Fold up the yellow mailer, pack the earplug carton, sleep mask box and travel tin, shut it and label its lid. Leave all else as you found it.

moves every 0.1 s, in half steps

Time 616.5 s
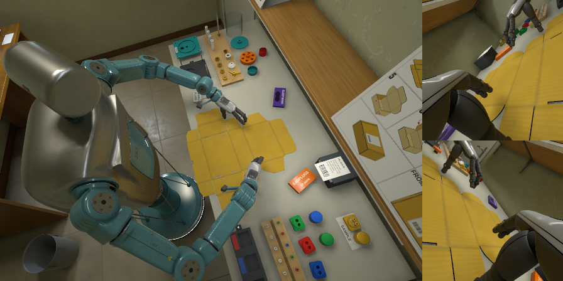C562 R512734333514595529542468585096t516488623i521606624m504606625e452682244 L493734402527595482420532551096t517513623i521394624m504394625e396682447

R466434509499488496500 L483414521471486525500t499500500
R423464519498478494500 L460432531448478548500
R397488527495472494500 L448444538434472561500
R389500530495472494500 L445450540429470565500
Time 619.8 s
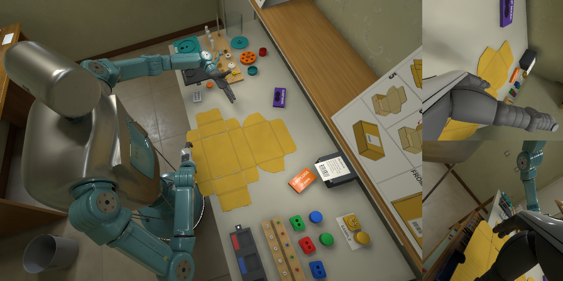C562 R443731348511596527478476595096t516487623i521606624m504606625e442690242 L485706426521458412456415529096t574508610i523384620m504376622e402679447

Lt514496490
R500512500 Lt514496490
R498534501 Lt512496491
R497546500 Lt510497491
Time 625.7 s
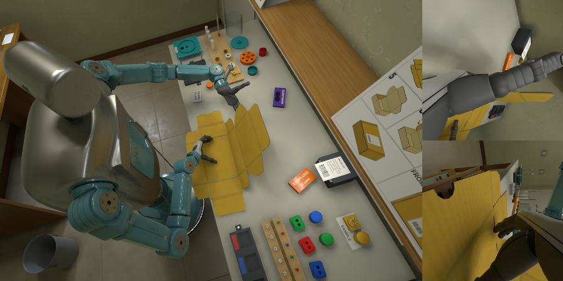C562 R464744364566573518478496597096t514487622i521606624m504606625e434703260 L494702395509460409452418532096t616489566i523380617m505375621e407683439

Ri506491503 L485516481508524478500
Rt515510503i506489503 L467530460518550458500
Ri505488503 L447532458530558444500e546482472
Rt515511503i505487503 L433528469535552435500e503488510
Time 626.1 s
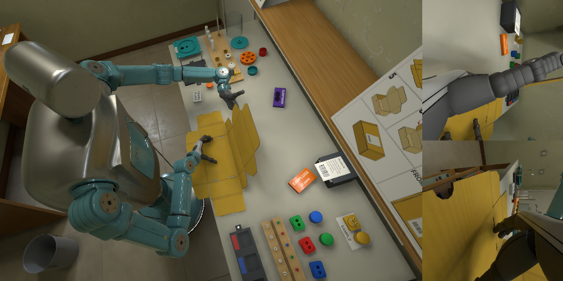C562 R464743364566573518478496597096t514486622i522605624m504606625e434703261 L484708389469478407438430537096t616489566i523380617m506377622e415681434

Ri505486503e503498498 L427534483538544428500e474500528
Ri504485504 L431542490535540425500e466508529
Rt515512503 L446550496532540424500e472506519
Rt515513503 L457554500531544426500e481506512
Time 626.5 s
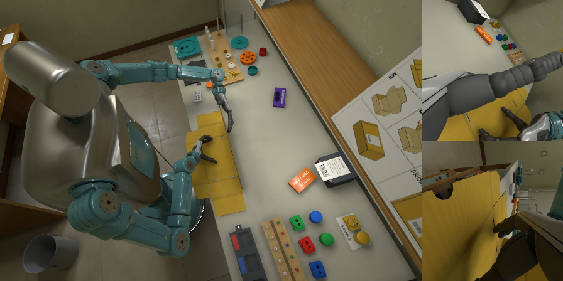C562 R464743364566573518478496597096t515486622i522604625m504606625e435702261 L470719387444526421419461544096t616489565i523380617m506376622e409681439

Ri504485503 L471552505529548427500e495502504
L481548507530554431500t500499500e506496498
Rt515514504 L492538506529558437500e519488493
L501530504531562438500t500498500e522486493
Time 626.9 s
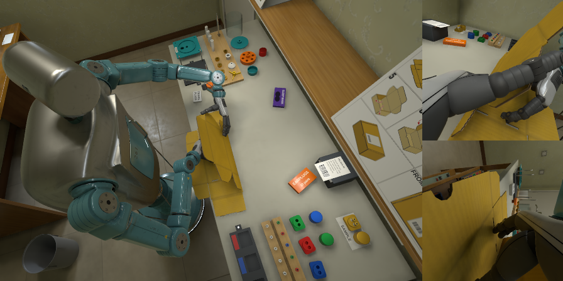C562 R464743364566573518478496597096t515486622i522604624m504606625e435702261 L467729390443568454429488570096t616489565i523379617m505377622e409681439

Rt515515504 L506522501533564441500t499498501e522484496
L506514498534560446500t500500501i500503502m499502501e517484499
L505508496523540464500i500507504e510488503
L502504499507514489500i500508505
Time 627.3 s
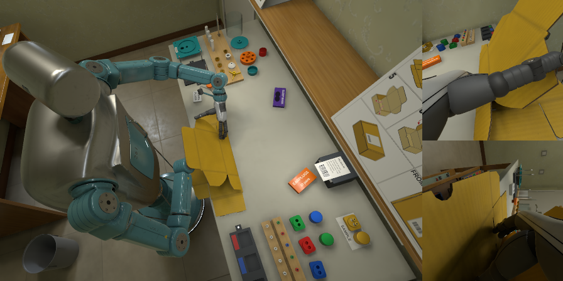C562 R464743364566573518478496597096t515487623i522604624m504606625e435702261 L468733391459590486454493589093t616488566i522382619m504379623e412678439

Rt515515503 L498498501489480521500t500501500
Ri503485503 L495494504473452546500i501504502
L496486501467438559500i501498499
L498478497468436563500i502491495
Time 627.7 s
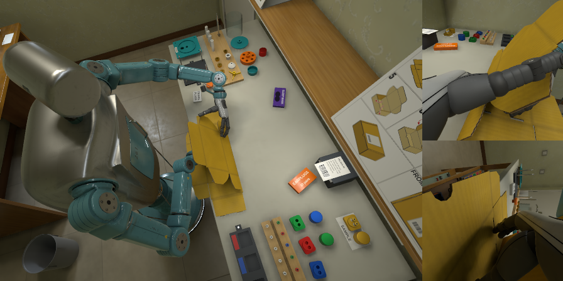C562 R464743364566573517478497597096t515487623i521604624m504606625e435703261 L467730390443569455430488570092t616489566i523385620m504379623e411680439

L505466494469438567500i501492496
L512458493469442572500i501492495
Rt516516504 L525452493470448576500i499497498
L539448498470454579500i499501501
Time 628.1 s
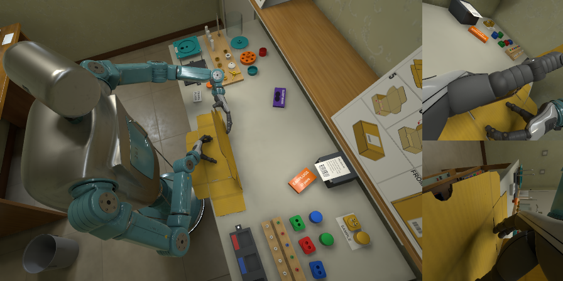C562 R464743364566573517478497597096t515487623i521604624m504606625e435703261 L471719387444524421420459544096t616489566i523377615m504377622e408682439

L553454507470460576500e532486486
L561466516475464570500i500503502e540482479
Rt516516504 L556488527486470551500e534482479
R497524490 L543508535498478530500
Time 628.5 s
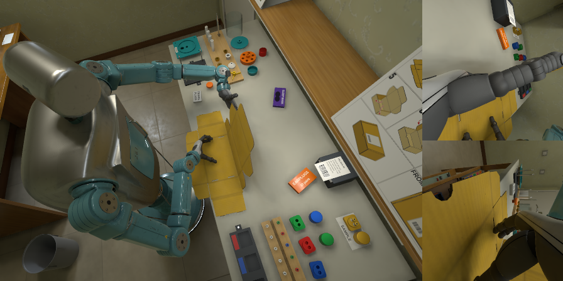C562 R464743364566573517478497597096t515488623i521604624m504606625e435703261 L483712391462490408435432534095t616489565i523380618m504378623e415679435

R500502490 L524522544509484511500
R504476489497500510500 L508526549520486503500
R525468473494502528500i502486503 L489530551531490494500
R546474455490502549500t508505500i499497501 L470534546539494488500
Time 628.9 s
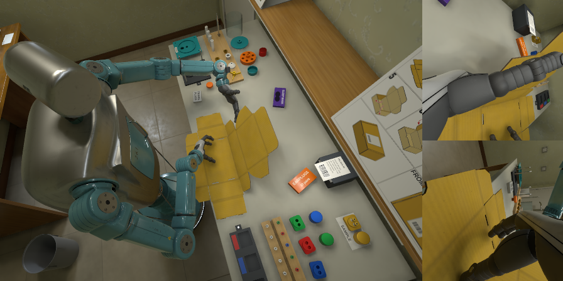C562 R467739360556582514479498598082t530502627i525591627m504606625e441699259 L483718401471506405432428517095t616489565i523380618m504379623e414678439

R556486442485500562500t491491498i497511498 L462548519540496487500
R558494440483502566500t486486497i497514497 L464556490541498488500
R549504449487502558500t486488497 L477542480527500492500
R536514462489502544500i499505499 L491518489512500496500
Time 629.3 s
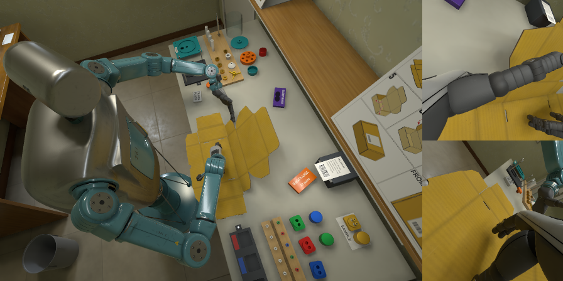C562 R476739348518598504480500598096t517490624i522605625m504606625e456684255 L477728401473530408427432499095t616489565i523380618m504379623e402678447

R521528478494500525500t497497499
R508536494499500511500
R499528498
R498518497
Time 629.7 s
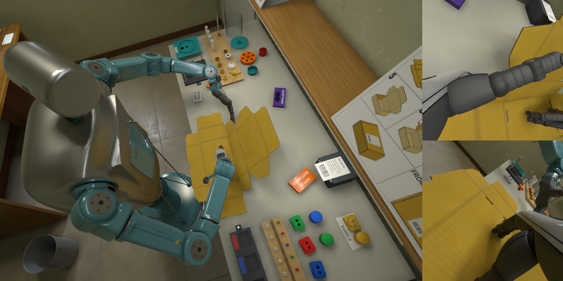C562 R477743347510599504481498598096t515487623i521604625m504606625e457684256 L477728400474531409427432499095t616489565i523380618m504379623e402678447

Ri500502499
hold
Ri500503499m500502501
L495498494500498500500
Rt501501500i500504498 L482490476503492500500
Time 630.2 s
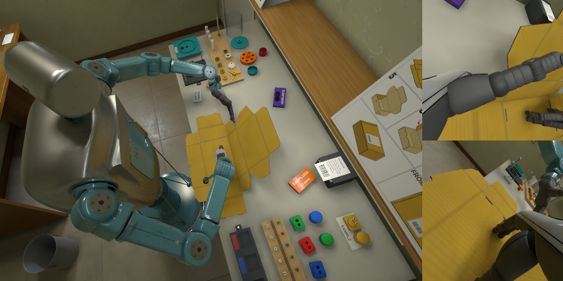C562 R477743347510599504481497598096t515487623i521606624m504606625e457684255 L476728399475531408427432497095t616489565i523380618m504379623e401678448

Ri500502499 L467480460508486501500
Ri500501500m500502501 L457468447513480500500e447466546
Rt501501501i500501500 L457464437516474501500i499501500e456460541
L464466424513472500500i499500499e476474524
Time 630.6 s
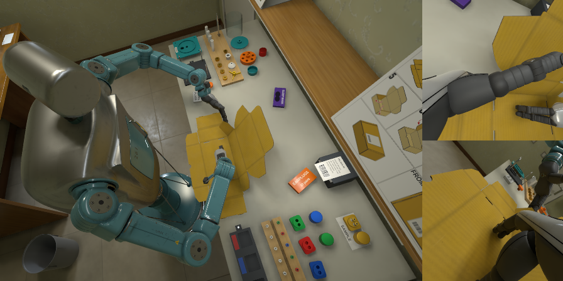C562 R477743347510599505481497598096t515487623i521606624m504606625e457684255 L468722388489540409429433479095t616489565i522380617m504379623e391673456

Rt501502501m500502501 L480474415509476498500
L497488414505482491500i501501501
L516506419508484484500i502506504
L533526429513484477500i503508505
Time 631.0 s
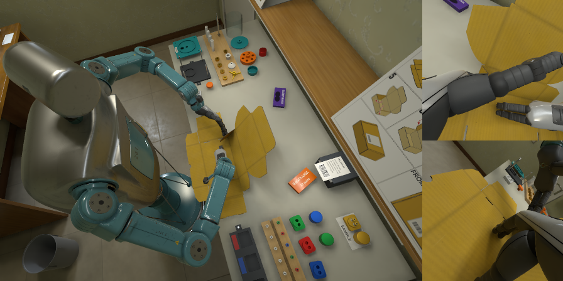C562 R477743347510599505481497598096t515488623i521605625m504606626e457684255 L469721371505546411427441465095t616489565i523381618m504379623e393676454

Rm500503500 L538532445514486476500i504508505
L525520470509492485500i502507504
Rm500502500 L504502505500498500500i499498499
L483480543488506517500i498494497
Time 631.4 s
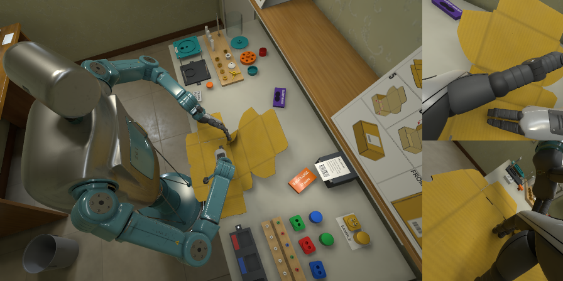C562 R477743347510599504481498598096t515488623i521605625m504607625e457684255 L472723367512549413425447460092t616489565i524385620m504379623e395683447

L475470572482514526500
Rt501500500 L481476590484516525500i499496498
L477490588487514515500
L450498569485508504500
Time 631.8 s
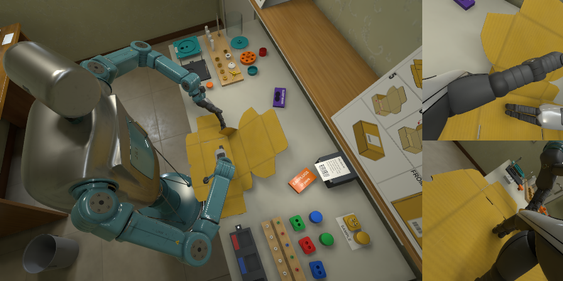C562 R477743347510599504481498598096t515488623i521605625m504607625e457684255 L466719384497540408431433473094t616489565i523380618m504379623e390671457

L419504545482502496500
Rm501501501 L398506526479496493500
L392510508477490493500
Ri500502500m501500501 L389516487475486494500
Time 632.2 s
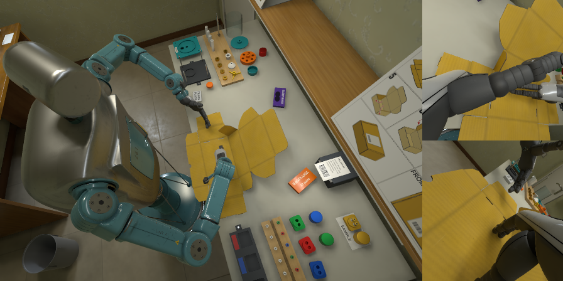C562 R477743347510599504481498598096t515488623i521605625m504607625e457684255 L445720388503525403428433480094t616489565i523380618m504379623e370665463

L398518476476486496500
Rt502500499 L422516474479488496500
L443514478485490497500
L450514481488492497500
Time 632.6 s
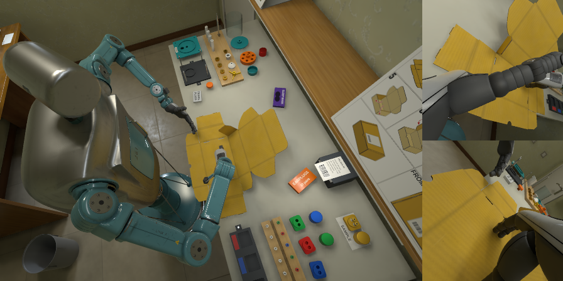C562 R478743347510599505481497598096t515488622i521606624m504607625e457684255 L429723383512512402428433483094t616489565i523380618m504379623e357663463

Rt503501500m500499500 L448514479488494497500
Rt503502501 L446514476486492498500
Rt502504501 L445516474486490498500
Rt502505502 L443516476485490497500e416530446
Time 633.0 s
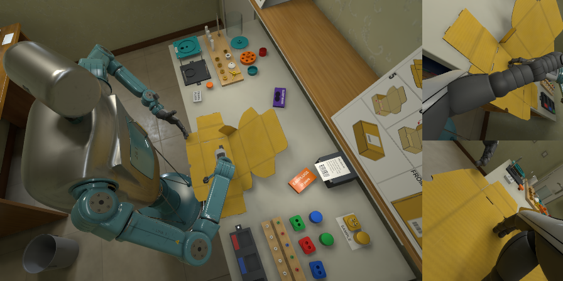C562 R477743347510599504480498598096t515488622i521606624m504608625e457684256 L418725378519502402428433485094t616489565i523380618m504379623e343669456

Rt502506502 L449528464483486498500
Rt502507502m501498502 L458544439480482497500
Rt502506501 L475558418480478497500
Rt502505501m501497502 L495564408483478498500
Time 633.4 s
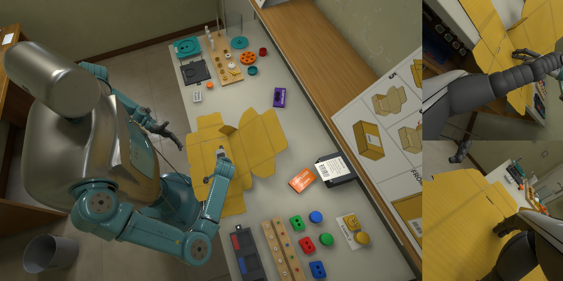C562 R477743347510599504481498598096t516489623i521606624m504609625e457684256 L411734365532488406429432484094t616489565i523380618m504379623e326682436

R498516497t502503500 L508552425487484500500
Rm500495501 L508526461
Rt502503501
Rt501503501m500494501 L501500502500500500500
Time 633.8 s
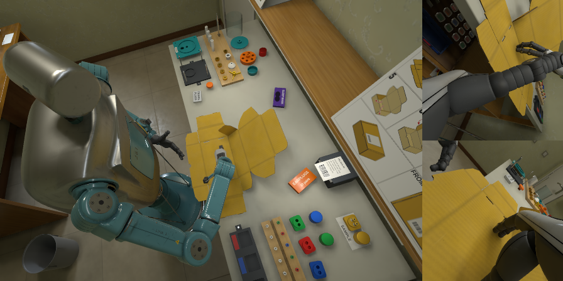C562 R477743347510599504480498598096t516489622i521606624m504608625e457684256 L412739358537484408429431483094t616489565i523380618m504379623e323690421

Rm500494501
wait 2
Rm501494502
Rm501493502 L502500499
L503500498
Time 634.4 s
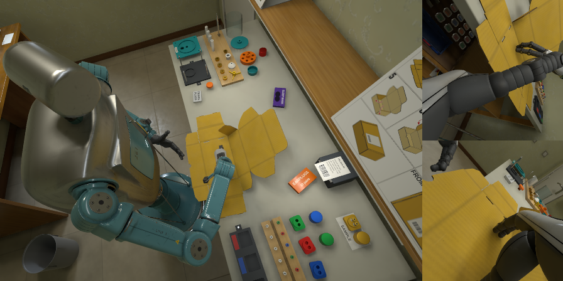C562 R477743347510599504480498598096t516489622i521606624m504608625e457684256 L413739358537484408429431483094t616489565i523380618m504379623e323690421

hold
hold
Rm501492502
hold
hold
Rm500491502
hold
Rt500504501
hold
Rm501491501
hold
Rm501491501
hold
Rm501491502
hold
Rm501491502
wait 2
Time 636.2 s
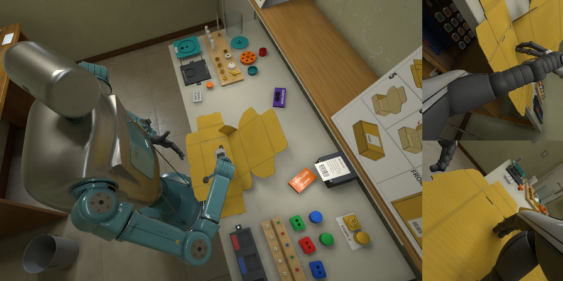C562 R477743347510599504481498598096t516488622i521606624m504606625e457684256 L413739358537484408429431483094t616489565i523380618m504379623e323690421

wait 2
Rm501491502
hold
L505502496
L527504476500498500500
L550506454
L562506439500496500500
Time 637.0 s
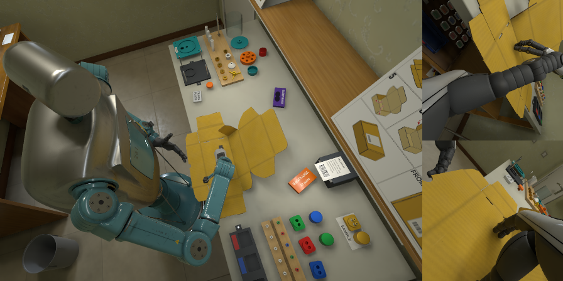C562 R477743347510599504481498598096t515489623i521606624m504606625e457684256 L418740353538484409429432483094t616489565i523380618m504379623e327694419

Rt500504500 L558502435501494502500
L545492427501494502500
L532480430500494500500
L519454453500496500500
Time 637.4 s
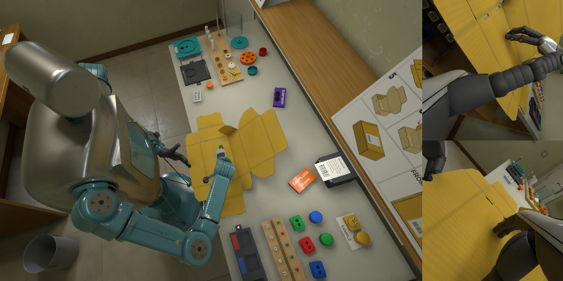C562 R477743347510599504481498598096t515490622i521606624m504606625e457684256 L428738338542484411430431480095t616489565i523380618m504379623e336702413

L514430479e533500543
L526422498i501499499e552498564
L544428504502500499500i504498499e575502564
L563444509508504497500i506497498e599504563
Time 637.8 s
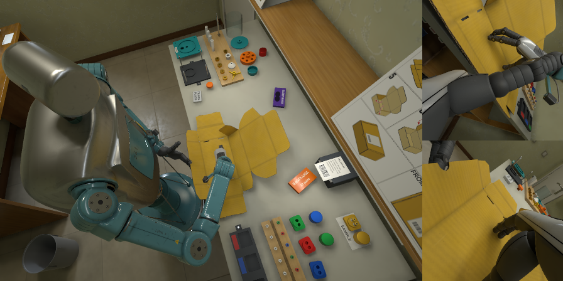C562 R477742347510599504481498598096t515489622i521606624m504606625e457683256 L432724336543485411431430478095t616489565i519379616m504379623e346702423

L577462511518508494500i510495497e618500558
R498522494496500501500 L580488512535516490500i514495497e639488559
Rt502503501m500493502 L576510510550524489500i514495496e647472553
Rt501500501 L560526509551526491500i511497497e641458545
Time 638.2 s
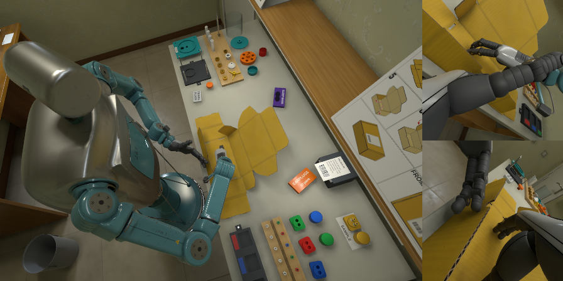C562 R478743347510599504481498598096t514491622i521606624m503604626e457684256 L446722337534504406427438472096t616489565i527377615m504379623e373700435

Rm502495501 L545528506542522493500i506497497e638444538
Rt502501501m502496501 L526524508528512496500i496494496e595454525
Rt503502501m503497501 L513510507510504500500i487493495e539476511
Rm503498501 L488492504490494500500i487496497e480504503
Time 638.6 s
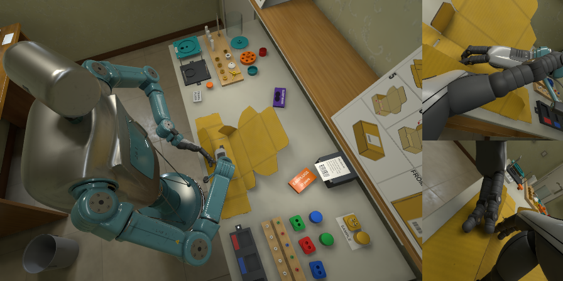C562 R478743347510599504481498598096t514491623i521606624m503603626e457684256 L451726338524521405422447468094t616489565i530377616m503384625e392692439

R495518494t503501500m503498501 L465480504476486501500i487497497e437522501
Rm503499501 L450476504465484504500i487497496e409528497
Rt503501500 L445480504464482505500i492494495e397524491
Rm502500500 L443494511470488503500i500492495e400512494
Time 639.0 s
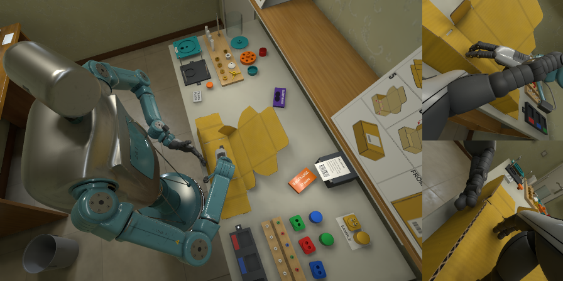C562 R478743347511599504481498598096t515492623i521606624m504604626e457684256 L442721338534502406426439472096t616489565i514378615m503379623e376697439

Rt503501500m502500500 L443506521480494500500i507499500
Rt503500500 L444520536494504499500i507503503
Rm502500501 L446526544506516498500i505505503
Rm502501500 L454520568514530499500i503502502
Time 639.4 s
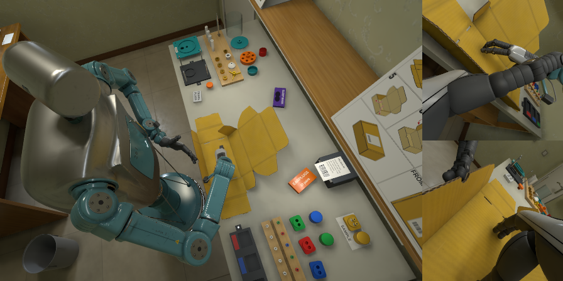C562 R478743347511599504481499598096t515492623i521606624m504604625e457683256 L430724345532497405425438477095t616489565i521379617m504379623e361693443

L463508589521540504500
Rt504500500 L475500588522538506500
Rm502502501 L483496573519532505500
L487496561515530506500
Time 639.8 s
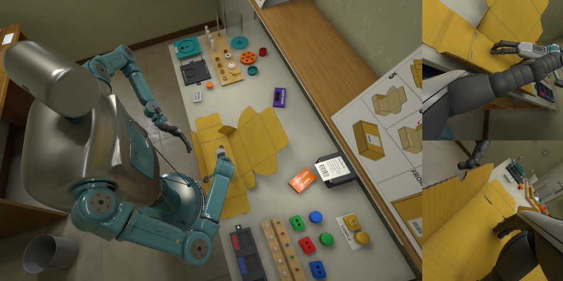C562 R478743347511599503481499598096t516492623i521606624m505605625e457683256 L423725361507511401423438488095t616489565i523380617m504379623e367672460

L489496561514528505500
Rt503500500m502502500 L495500562512526506500
L501502560512526506500
Rm501503500 L505504562512526506500
